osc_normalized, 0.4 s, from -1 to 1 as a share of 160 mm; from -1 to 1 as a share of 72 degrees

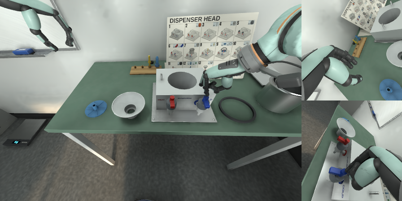R 522 -114 144, 0 -1 -100, 32 95 -1, 0, tips 18 37 68, 14 40 104, 5 36 63. L 528 311 286, 0 0 -100, -91 42 0, 26, tips 12 -20 104, 21 -58 106, 5 -58 106. Base. Camera 257 15 392, 65 14 -75, 15 -99 -5

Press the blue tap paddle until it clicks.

[0.003, -0.002, -0.029, 0.000, 0.000, 0.000, 1.00, 0.000, 0.000, 0.000, 0.000, 0.000, 0.000, 0.000, 0.000, 0.000, 0.000, 0.000, 0.000, 0.000, 0.000, 0.000, 0.35, 0.000, 0.000, 0.000, 0.000, 0.000, 0.000, 0.000, 0.000, 0.000, 0.000, 0.000, 0.000]
